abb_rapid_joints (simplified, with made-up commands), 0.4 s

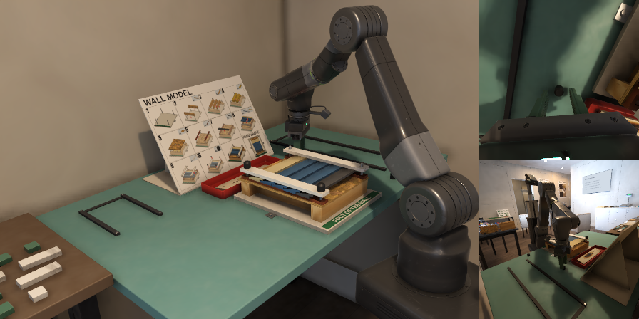R joints 1 43 71 0 66 -38, 625 -78 18, 0 0 -100, -60 80 0, 40. Torso joints 298. Base. Camera -444 788 534, 80 -48 -36, -53 -85 -5
MoveAbsJ [1.4,43.1,71.0,0.2,65.8,-38.5], v10, fine, tool0;
g_MoveTo 40.5;
Set_torso [298.4];
Set_base [0.0,0.0,0.0];

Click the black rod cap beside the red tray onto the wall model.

MoveAbsJ [1.4,44.1,71.8,0.3,64.2,-38.0], v40, fine, tool0;
g_MoveTo 0.5;
Set_base [0.0,0.1,0.0];
